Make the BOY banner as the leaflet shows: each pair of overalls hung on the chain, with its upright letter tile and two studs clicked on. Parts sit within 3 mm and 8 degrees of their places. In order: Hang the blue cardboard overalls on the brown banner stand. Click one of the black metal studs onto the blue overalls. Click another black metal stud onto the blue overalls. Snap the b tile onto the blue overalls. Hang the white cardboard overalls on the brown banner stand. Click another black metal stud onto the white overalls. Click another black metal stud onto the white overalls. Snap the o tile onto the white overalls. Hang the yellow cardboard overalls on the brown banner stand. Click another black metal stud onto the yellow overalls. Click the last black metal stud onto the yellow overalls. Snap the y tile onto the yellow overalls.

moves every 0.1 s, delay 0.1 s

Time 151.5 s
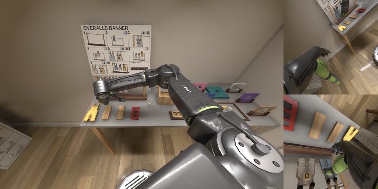C544 R446611364501547588449577460065t515506625i521584625m504587625r488587622l472589609e530559339 L358582238500600501490501400096t515512623i521394624m504394625r487393622l472396602e389569160 E470544

R468506495468521522500t500497500i500504500m500501501
R468507496468523520500m500501500
R468509496468525517500
R467511496469527513500
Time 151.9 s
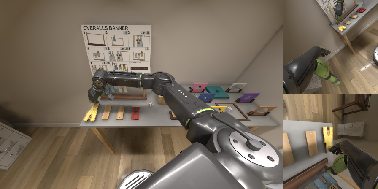C544 R432616361501584555416531455061t515509625i521585625m504586626r488587622l472589609e524568337 L358582238500600501490501400096t515512623i521394624m504394625r487393622l472396602e389569160 E470544

R468515495471526509500
R472520496473525506500
R480523497479520504500
R492520498489511502500
